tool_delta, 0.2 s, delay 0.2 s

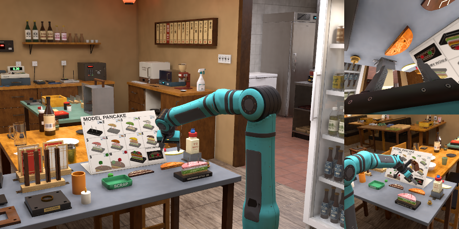R -6 536 1861, 8 79 61, -99 0 13, 76. Base. Camera 645, 0 19 98, 100 -1 0

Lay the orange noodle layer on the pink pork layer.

R502524523536499546500
